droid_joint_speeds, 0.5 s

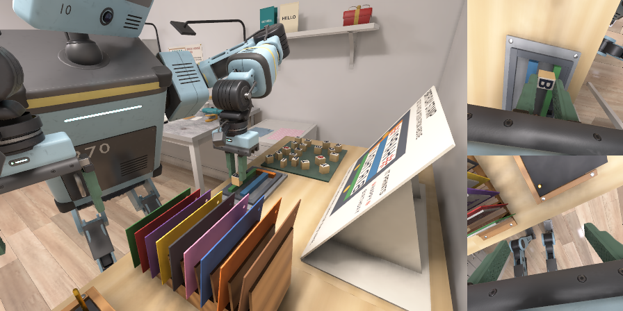R joints 134 43 -85 123 105 -96 82, 406 -159 161, -1 0 -100, 0 -100 0, 110. L joints -25 130 54 133 100 -70 -3, 385 220 72, -1 1 -100, -98 -21 1, 23. Torso joints 340. Base. Camera 785 -124 366, -70 59 -41, 67 74 -7

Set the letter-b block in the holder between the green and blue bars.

[0.00, 0.00, 0.00, 0.00, 0.00, 0.00, 0.00, 0.00, -0.05, 0.01, -0.04, 0.02, -0.11, 0.07, 0.06, 0.85, 0.000, 0.000, 0.000, 0.000]
